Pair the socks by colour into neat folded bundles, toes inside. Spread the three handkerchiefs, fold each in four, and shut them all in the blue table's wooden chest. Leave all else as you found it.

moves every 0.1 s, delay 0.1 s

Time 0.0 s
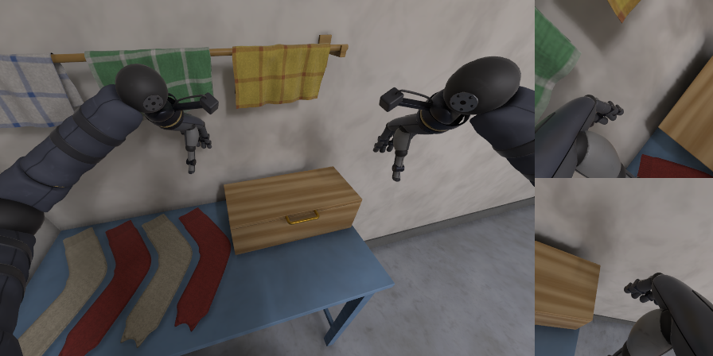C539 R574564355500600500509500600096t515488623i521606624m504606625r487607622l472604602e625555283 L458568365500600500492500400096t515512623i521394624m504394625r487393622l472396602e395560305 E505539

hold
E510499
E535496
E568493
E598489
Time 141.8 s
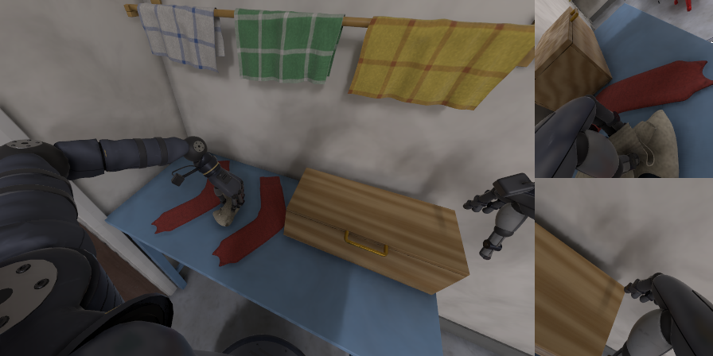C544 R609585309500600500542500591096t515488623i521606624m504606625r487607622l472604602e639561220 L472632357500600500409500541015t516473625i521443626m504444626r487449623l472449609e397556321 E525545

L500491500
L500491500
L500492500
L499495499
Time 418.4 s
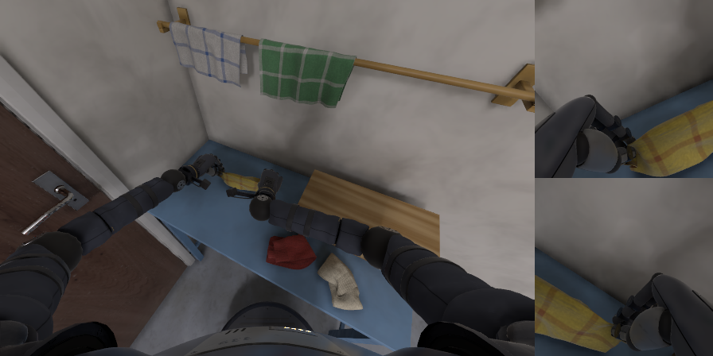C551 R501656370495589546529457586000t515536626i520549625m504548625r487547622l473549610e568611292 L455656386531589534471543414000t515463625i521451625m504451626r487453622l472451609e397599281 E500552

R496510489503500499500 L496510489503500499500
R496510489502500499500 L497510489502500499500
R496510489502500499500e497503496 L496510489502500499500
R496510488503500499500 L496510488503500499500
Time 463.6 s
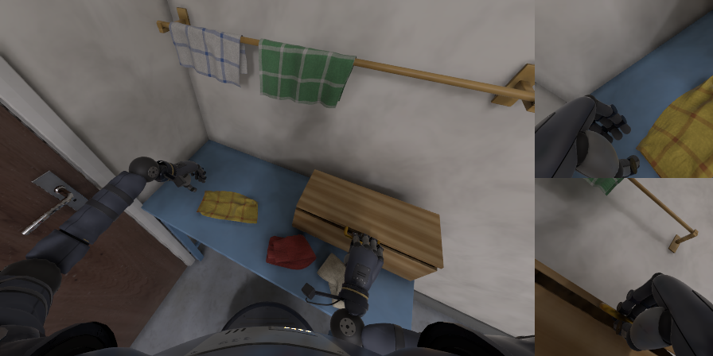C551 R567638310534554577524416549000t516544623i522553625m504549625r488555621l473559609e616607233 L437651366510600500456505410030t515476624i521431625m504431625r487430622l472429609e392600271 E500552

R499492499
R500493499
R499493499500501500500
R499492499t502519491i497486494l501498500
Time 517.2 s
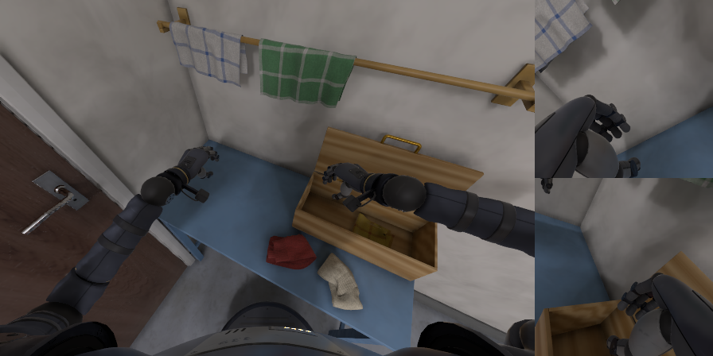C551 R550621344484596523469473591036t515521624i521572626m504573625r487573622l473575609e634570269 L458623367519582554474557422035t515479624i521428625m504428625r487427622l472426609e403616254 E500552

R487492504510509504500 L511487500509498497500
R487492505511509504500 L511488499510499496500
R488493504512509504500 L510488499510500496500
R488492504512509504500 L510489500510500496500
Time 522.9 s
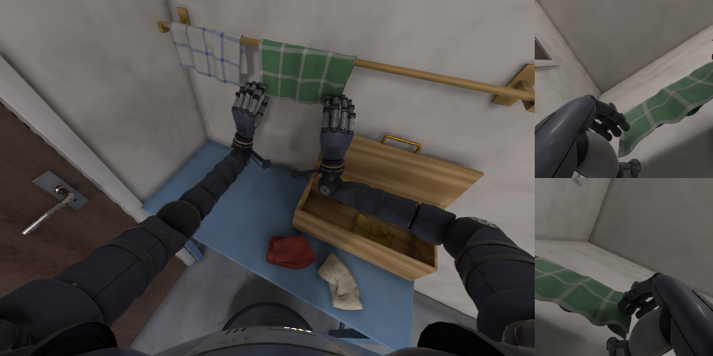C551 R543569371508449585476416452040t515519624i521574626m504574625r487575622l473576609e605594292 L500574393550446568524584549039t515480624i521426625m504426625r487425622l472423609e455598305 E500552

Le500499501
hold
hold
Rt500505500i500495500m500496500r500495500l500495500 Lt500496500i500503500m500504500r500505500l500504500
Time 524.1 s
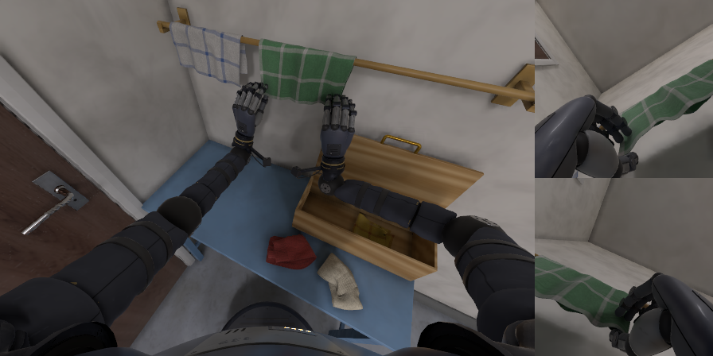C551 R543569372508449585476416452016t515530625i521560626m504563625r487561622l473564609e605594292 L500573393550446568524584549020t515471624i521435625m504437625r487439622l473435609e455598305 E500552

Rt500505500i500494500m500495500r500494500l500495500 Lt500496500i500504500m500505500r500506500l500505500
Rt500505500i500493500m500495500r500494500l500495500 Lt500496500i500504500m500505500r500506500l500505500
Rt500505500i500493499m500495500r500494500l500495500 Lt500496500i500504500m500505500r500506499l500505500
Rt499505500i500493498m500495500r500494499l500495500 Lt500495500i500504500m500505500r500506499l500505500
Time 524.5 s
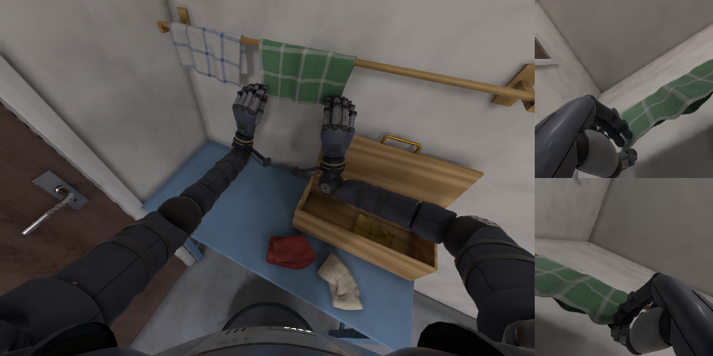C551 R543569372508449585476416452002t516537625i521552626m504556625r487553622l472557609e605594292 L500573393550446568524584549008t515465624i521440625m504444625r487448622l472442609e455598305 E500552

Rt499505500m500495500r501494499l500495500 Lt500495500i500504500m500505500r500505500l500505500
Rt500507500i500496499m500495500l500495500 Lt500495500i500504500m500505500l500505500
Rt500509499m500494500l500495500 Lt500495500i500505500m500505500l500506500
Rt500507498i500498499m500499499 Lt500495500i500505500m500505500
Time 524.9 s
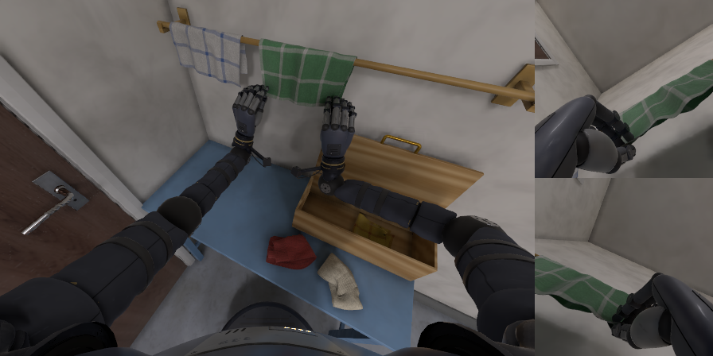C551 R543569372508449585476416452000t515538626i522552626m504551626r488547621l472551609e605594292 L500573393550446568524584549000t515460625i521445625m504450626r487453622l472448609e455598305 E500552

Rt501512496i499493498m500497498 Lt500494500i500505500
Rt501518494i499490496m500495497 Lt500493499i500506499
Rt502522493i498489496
Lt500491497i499506498m501504498
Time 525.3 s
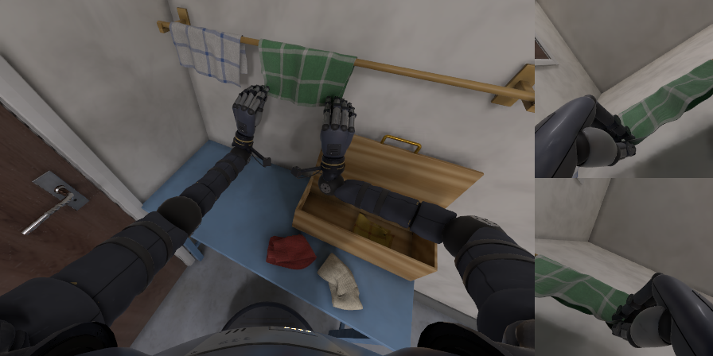C551 R543569372508449585476416452000t514540626i521552626m503551626r488547621l472549609e605594292 L500573393550446568524584549000t516459626i522447626m503451626r487453622l472451609e455598305 E500552

Lt501486495i499509497m501505498
Lt501482493i499511496m501506497
hold
hold
hold
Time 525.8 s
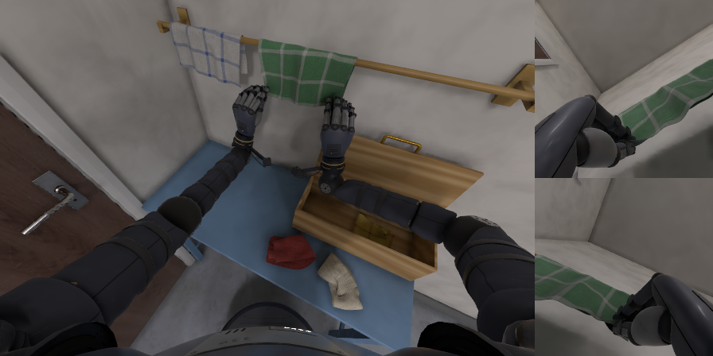C551 R543569372508449585476416452000t514540626i521552626m503551626r488547621l472549609e605594292 L500573393550446568524584549000t516457625i522446627m504453626r487453622l472451609e455598305 E500552

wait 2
R499501497 L498500497
R497502493 L496500494499501500500
R495502489499501501500 L494501490
R493501487 L492501487499501501500
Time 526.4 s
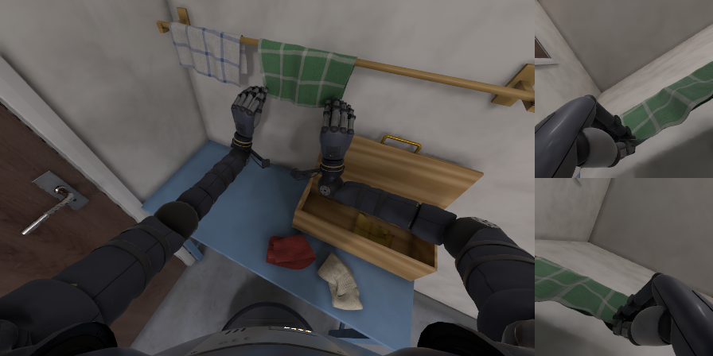C551 R542570369509449586476415452000t514540626i521552626m503551626r488547621l472549609e605595291 L499574391550447568525584548000t516457625i522446627m504453626r487453622l472451609e451602302 E500552

R493502486499501501500t503519493 L491501485498501502500
R493503486498501501500 L492500485
R493503486498501502500 L492500486499500501500
R493503487499501502500 L492501487499501501500
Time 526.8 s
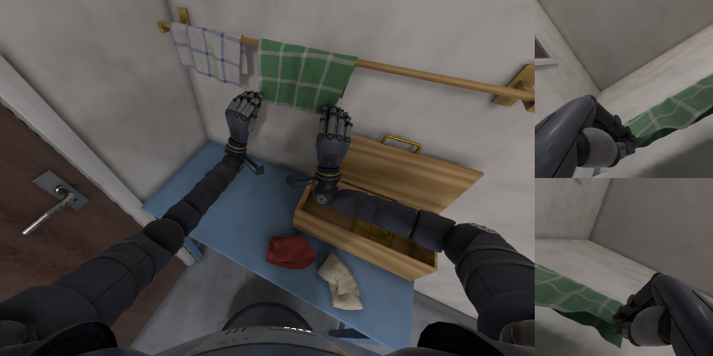C551 R539571363511452587477414455000t514540626i520552626m503551626r488547621l472549609e605597289 L496574385552450569523586545000t516457625i522446627m504453626r487453622l472451609e442609295 E500552

R493502487499501501500 L491501486498501501500
R493502486499501501500 L491501486498501501500
R493503486499501501500 L492501486499501501500
R493503486499501501500 L492500486499501501500
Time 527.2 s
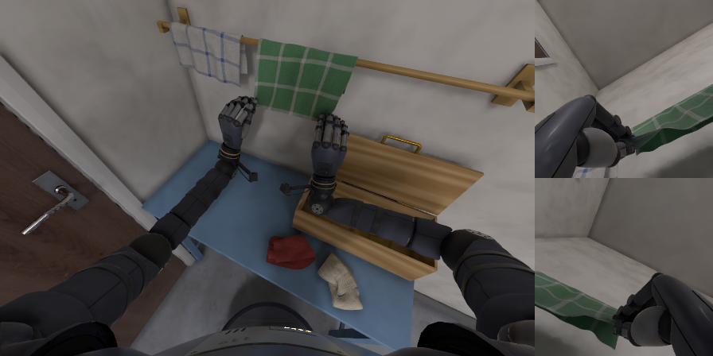C551 R536572357514453587478413457000t514540626i520552626m503551626r488547621l472549609e604600287 L492575379554453570522588542000t516457625i522446627m504453626r487453622l472451609e435613288 E500552

R493503486498501502500 L492500487499501501500
R493502487 L492501487499501501500
R493502487499501501500 L491501486499501501500
R494503487499501501500 L492500487499501501500
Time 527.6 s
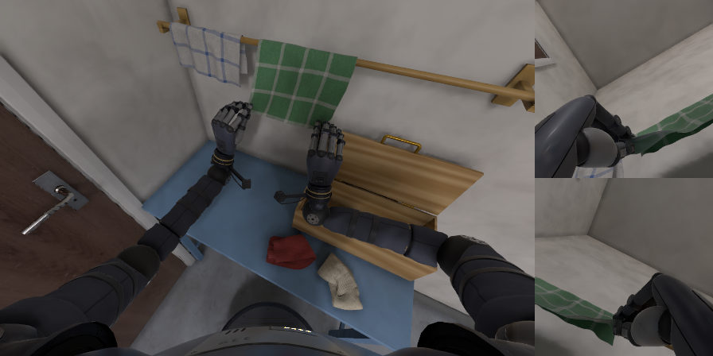C551 R533574351516456588479411459000t514540626i520552626m503551626r488547621l472549609e603603285 L488575373556455570521589540000t516457625i522446627m504453626r487453622l472451609e429616282 E500552

R495502489499501501500 L494500489499500501500
R497501492499501501500 L496500492499500501500
R498500496 L498501496
hold
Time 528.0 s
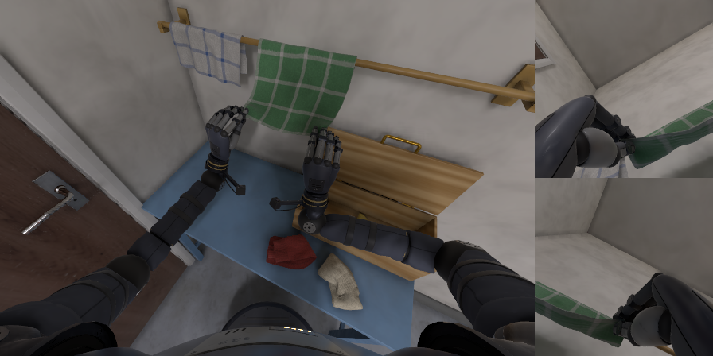C551 R532574348518457589480410461000t514540626i520552626m503551626r488547621l472549609e602604283 L487575369557457570520590539000t516457625i522446627m504453626r487453622l472451609e426617279 E500552

hold
hold
hold
hold
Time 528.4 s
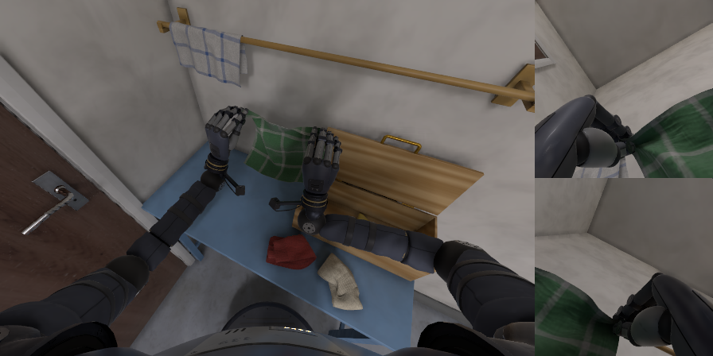C551 R532574348518457589480410461000t514540626i520552626m503551626r488547621l472549609e602604283 L487575369557457570520590539000t516457625i522446627m504453626r487453622l472451609e425617278 E500552

hold
hold
hold
hold
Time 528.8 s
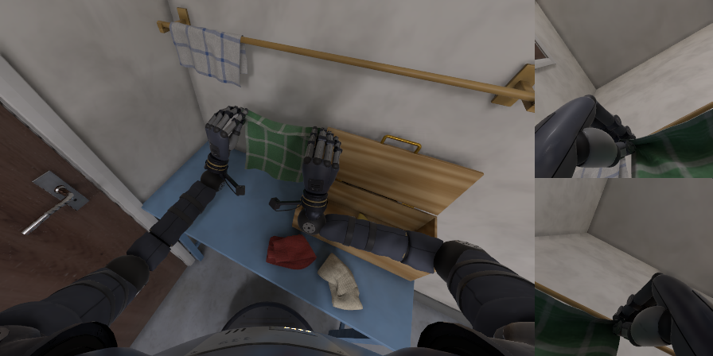C551 R532574348518457589480410461000t514540626i520552626m503551626r488547621l472549609e602604283 L487575369557457570520590539000t516457625i522446627m504453626r487453622l472451609e425617278 E500552

hold
hold
hold
hold
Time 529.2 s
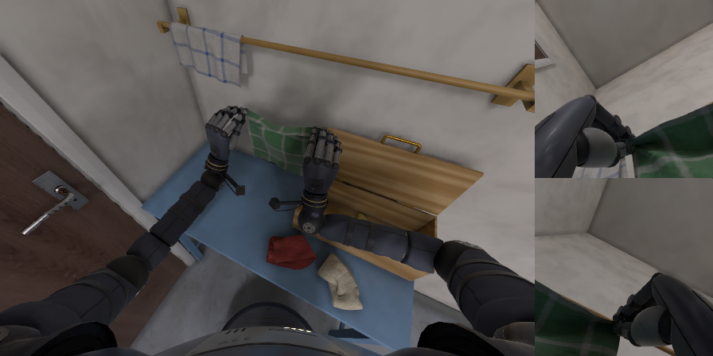C551 R532574348518457589480410461000t514540626i520552626m503551626r488547621l472549609e602604283 L487575369557457570520590539000t516457625i522446627m504453626r487453622l472451609e425617279 E500552

hold
hold
hold
hold
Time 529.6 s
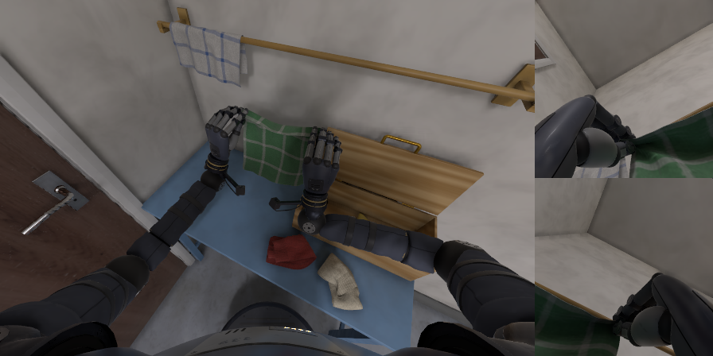C551 R532574348518457589480410461000t514540626i520552626m503551626r488547621l472549609e602604283 L487575369557457570520590539000t516457625i522446627m504453626r487453622l472451609e425617279 E500552

hold
hold
hold
hold
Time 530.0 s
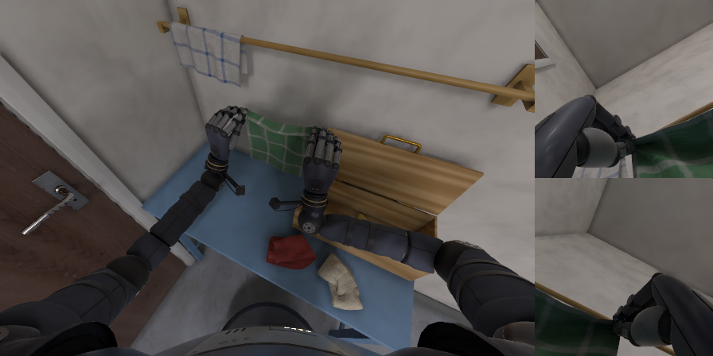C551 R532574348518457589480410461000t514540626i520552626m503551626r488547621l472549609e602604283 L487575369557457570520590539000t516457625i522446627m504453626r487453622l472451609e425617279 E500552

hold
hold
hold
hold
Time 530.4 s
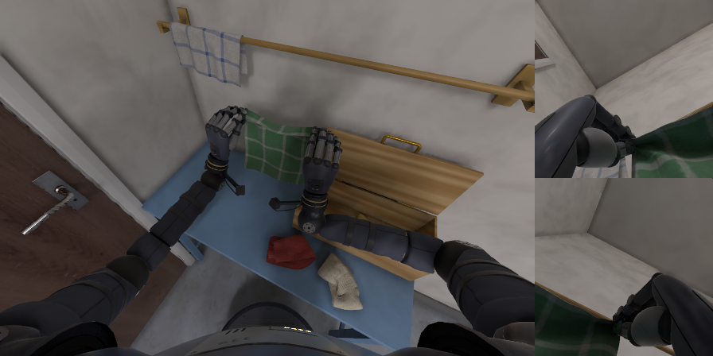C551 R532574348518457589480410461000t514540626i520552626m503551626r488547621l472549609e602604283 L487575369557457570520590539000t516457625i522446627m504453626r487453622l472451609e425617279 E500552

hold
hold
hold
hold
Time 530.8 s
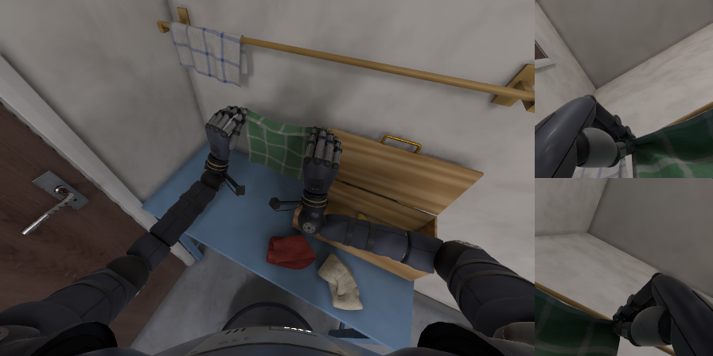C551 R532574348518457589480410461000t514540626i520552626m503551626r488547621l472549609e602604283 L487575369557457570520590539000t516457625i522446627m504453626r487453622l472451609e425617279 E500552

hold
hold
hold
hold
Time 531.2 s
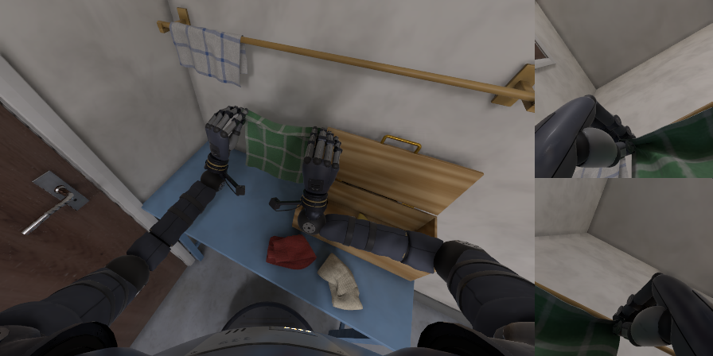C551 R532574348518457589480410461000t514540626i520552626m503551626r488547621l472549609e602604283 L487575369557457570520590539000t516457625i522446627m504453626r487453622l472451609e425617279 E500552

hold
hold
hold
hold
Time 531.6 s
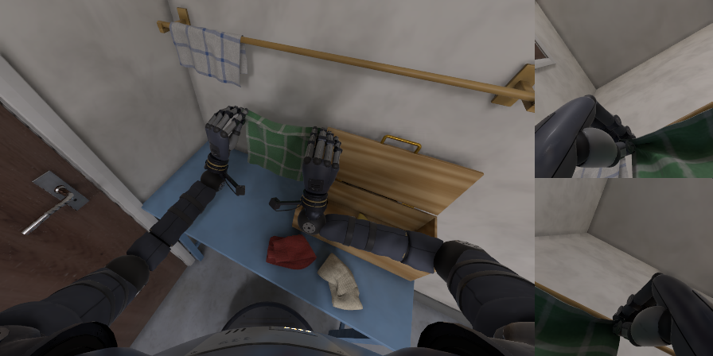C551 R532574348518457589480410461000t514540626i520552626m503551626r488547621l472549609e602604283 L487575369557457570520590539000t516457625i522446627m504453626r487453622l472451609e425617279 E500552

hold
hold
hold
hold
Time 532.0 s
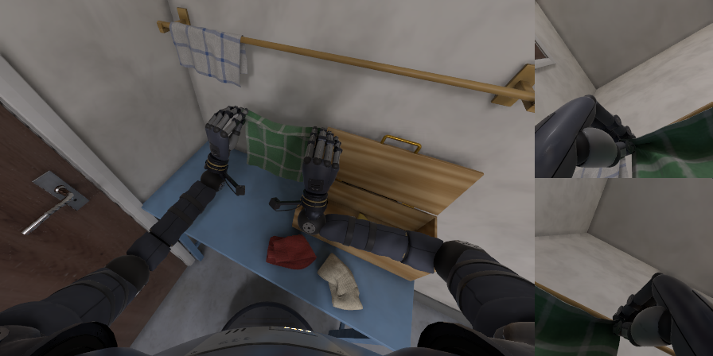C551 R532574348518457589480410461000t514540626i520552626m503551626r488547621l472549609e602604283 L487575369557457570520590539000t516457625i522446627m504453626r487453622l472451609e425617279 E500552

hold
hold
hold
R500500500498500501500 L500500500498500501500
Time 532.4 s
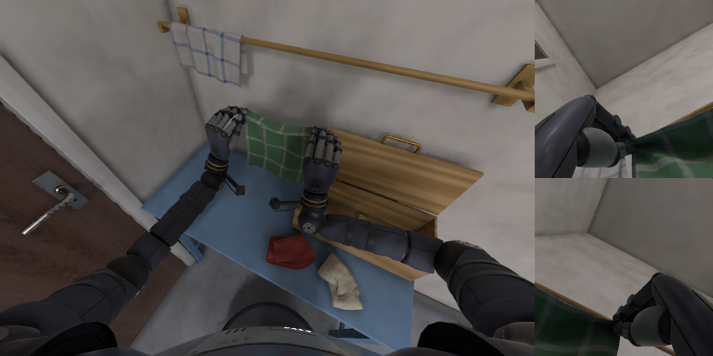C551 R532574348518457589480410461000t514540626i520552626m503551626r488547621l472549609e602604283 L487575369557457570520590539000t516457625i522446627m504453626r487453622l472451609e425617279 E500552

R499500500496500503500 L499500500495500502500
R498500500493499504500 L497499500493499503500
R497500500491499504500 L496499500492499505500
R497501501491500505500e497503500 L496500501491499505500
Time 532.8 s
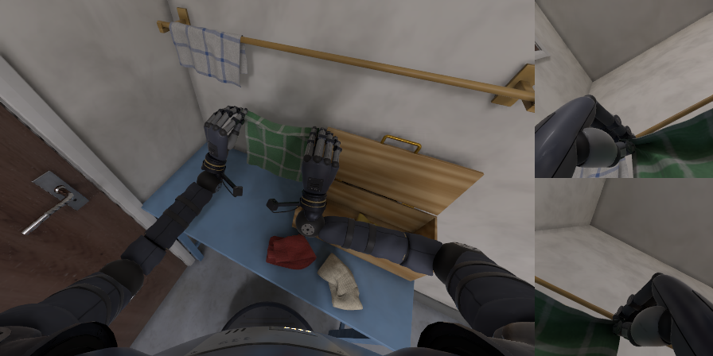C551 R531575348519467593485406470000t514540626i520552626m503551626r488547621l472549609e601606282 L486576370558467574515594530000t516457625i522446627m504453626r487453622l472451609e421617275 E500552

R497502503490500505500 L496501502490499505500
R497502504490499505500 L495501502491499505500
R496502504491499505500 L495501502491499505500
R496502505491499505500 L494501503491499504500
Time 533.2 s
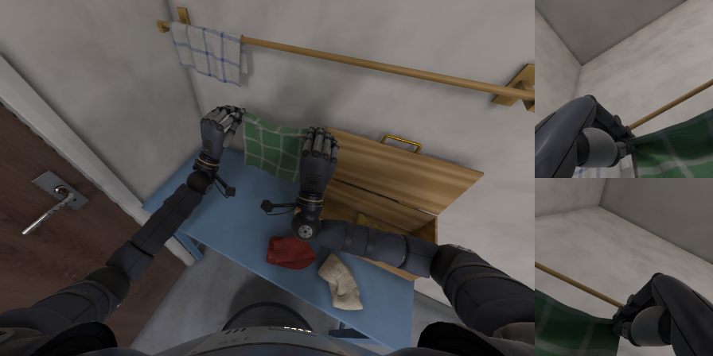C551 R530576350520483596493402484000t514540626i520552626m503551626r488547621l472549609e599607282 L484577371559483579507598516000t516457625i522446627m504453626r487453622l472451609e416617271 E500552

R495503505490499504500 L494501503491499504500
R495503506490499504500 L494502504490499504500
R496503506490499504500 L494502504490498504500
R495503506491499504500 L493502504491498504500
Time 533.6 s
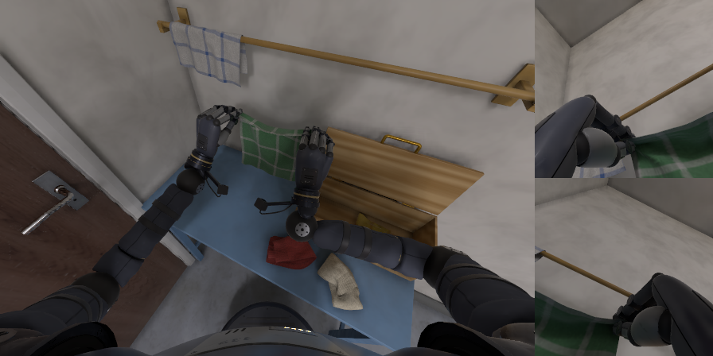C551 R528578353519499598499400499000t514540626i520552626m503551626r488547621l472549609e596609282 L481578373558499582501600501000t516456625i522446627m504453626r487453622l472451609e412616269 E500552

R494503507491498504500 L493503504491499504500
R494504508490498504500 L492503506491499504500
R493504510490499504500 L491503507490498504500
R491505511490498505500e489501507 L490505509490498504500
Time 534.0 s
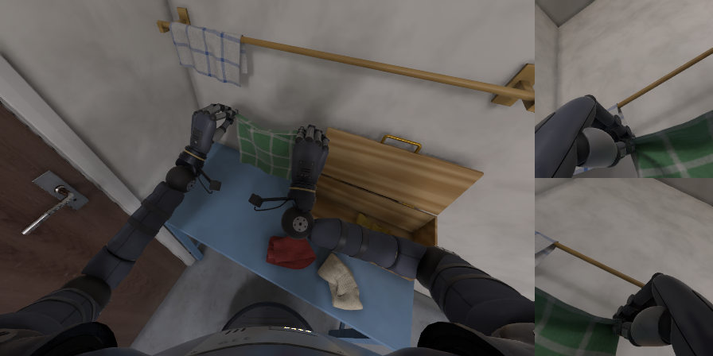C551 R525580356517515598505401514000t514540626i520552626m503551626r488547621l472549609e593611283 L477580375556514582495599486000t516456625i522446627m504453626r487453622l472451609e409615267 E500552

R490505512489498505500 L489505509490498504500
R490506514489498504500 L489506510490498505500
R490506514489498504500 L489506511490498505500
R490507515490498503500 L488506512490498504500
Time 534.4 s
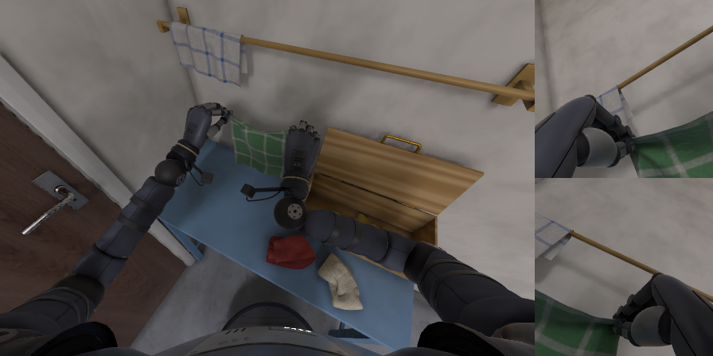C551 R520584362512532594512406531000t514540625i520552626m503551626r488547621l472549609e587611286 L472583380552530580489595471000t516456625i522446627m504453626r487453622l472451609e406613269 E500552

R489507516490498503500 L488507512490498503500
R490508516490498504500 L489508513490498503500
R491508515490498504500 L489509513490499504500
R491509515491498503500e490496509 L490510512490499504500
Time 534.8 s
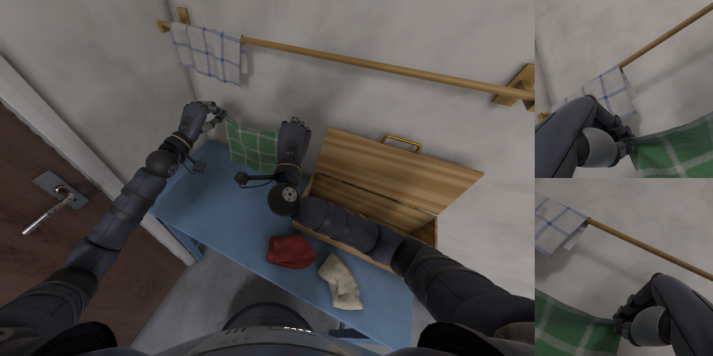C551 R515588369507547588515412545000t514540625i520552626m503551626r488547621l472549609e581611289 L467588385548545575485589456000t516456625i522445627m504453626r487453622l472451609e403609272 E500552

R492509515492499502500 L490509512491498503500
R493510515492499502500 L491510513492498503500
R494511515492498503500 L493511513493498503500
R495512516493498503500 L493511513493498502500e502495509
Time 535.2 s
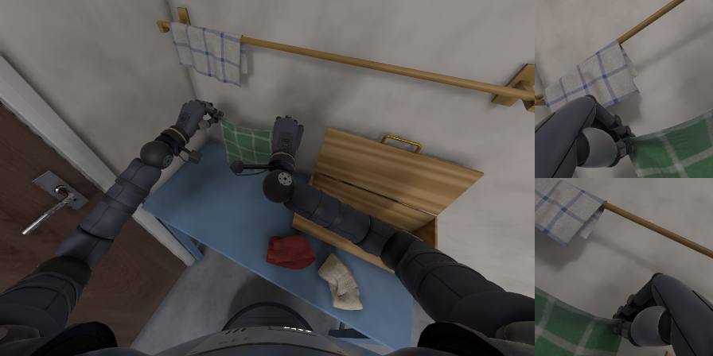C551 R512593376503558582517419556000t514540625i520552626m503551626r488547621l472549609e577610292 L463593391544557570483582445000t516456624i522445627m504453626r487453622l472451609e401606276 E500552

R495513516493499502500 L494513513492499502500e501495510
R495514516493499502500 L495514514493499503500e500493511
R495514517493498502500 L495515515493498503500
R497515517493499502500 L495516516493498502500
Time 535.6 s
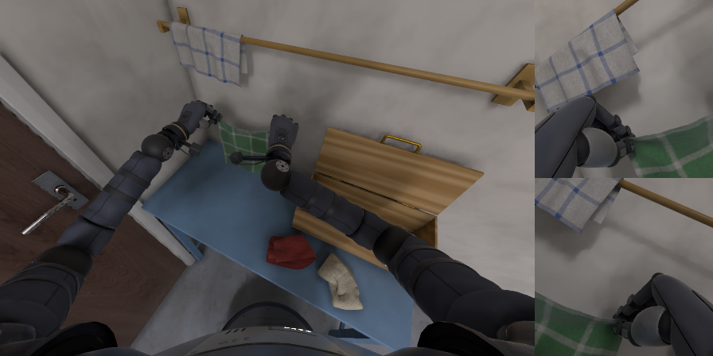C551 R509600383500566575518426565000t514540625i520552626m503551626r488547621l472549609e574609294 L460600397540566564481574435000t516455624i522445627m504453626r487453622l472451609e402603281 E500552

R497516517494499502500 L496517516493499502500
R497517518494499502500 L496517517494499502500
R498517517494499502500e496495507 L496518516494499502500
R498514514496499501500 L497515513495499501500
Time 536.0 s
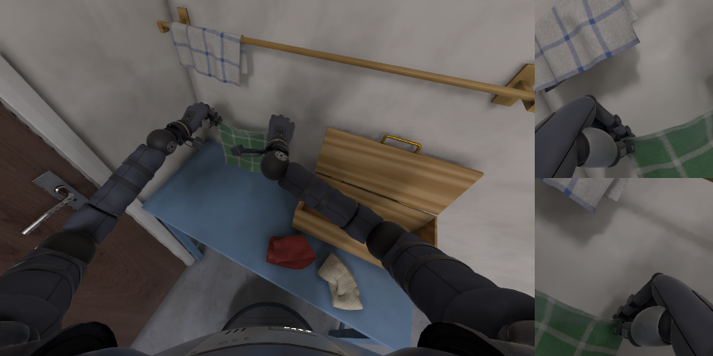C551 R508607390497572569520433571000t514540625i520552626m503551626r488547621l472549609e572608296 L458607403537572558481568429000t516455624i522445627m504453626r487453622l472451609e402600285 E500552

R499509510497499501500 L499510509497499501500
R499505504 L500505504
R500501500
L499499500500500500500
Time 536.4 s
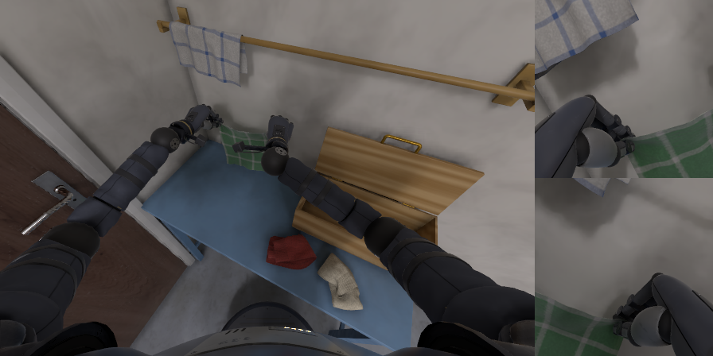C551 R507610393495575566520436574000t514540625i520552626m503551626r488547621l472549609e570607298 L458611406536575556481565426000t516455624i522445627m504453626r487453622l472451609e404598289 E500552

hold
L500500500
hold
hold
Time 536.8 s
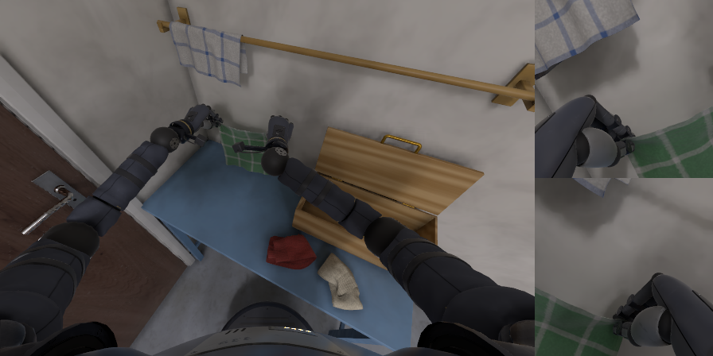C551 R507610393496575566520436574000t514540625i520552626m503551626r488547621l472549609e570607298 L457611406536575556481564426000t516455624i522445627m504453626r487453622l472451609e404598289 E500552

hold
hold
hold
hold
